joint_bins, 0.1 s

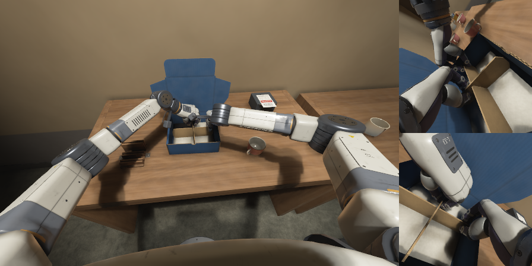R joints 70 35 -87 99 34 -70 78, 612 -109 840, 5 3 -100, 100 -6 5, 0, tips 15 38 124, 23 51 125, 6 52 125, -10 43 56, -22 42 51. L joints 61 15 -63 65 84 -58 -61, 641 -27 841, 24 -9 -97, 4 100 -8, 0, tips 15 -39 124, 25 -51 126, 7 -51 125, -10 -43 56, -22 -42 51. Torso joints 669. Base. Camera 127 -8 1377, 65 -7 -76, -10 -99 0

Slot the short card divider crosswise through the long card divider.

128 128 128 128 128 128 128 0 128 128 128 128 128 128 128 128 128 128 128 128 128 128 128 127 129 128 131 126 131 127 2 128 128 128 128 128 128 128 128 128 128 128 128 128 128 128 128 128 128 128
